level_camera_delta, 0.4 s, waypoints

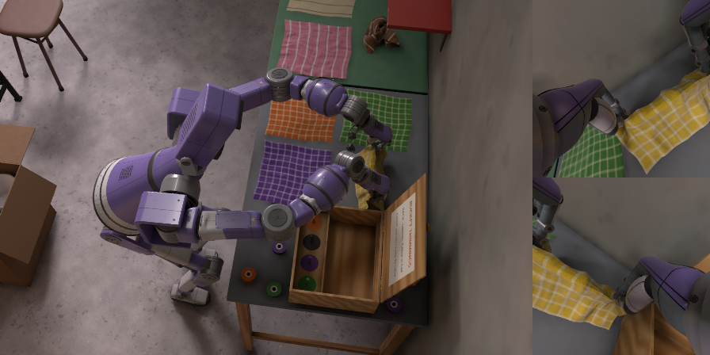R 346 1700 896, 0 100 0, 99 0 -13, 0, tips 13 41 122, 21 47 125, 5 49 124, -12 47 122. L 370 1701 1071, -1 100 0, -99 -1 14, 0, tips 12 -46 120, 22 -48 125, 4 -51 123, -12 -47 122. Base. Camera 2583, -1 87 49, 100 1 0

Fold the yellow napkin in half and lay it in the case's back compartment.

R483437502501501500500t506525487i497481489m500493496r500500500 L484437502500500500500t507480490i496521489m500505497r500500500 B500500500
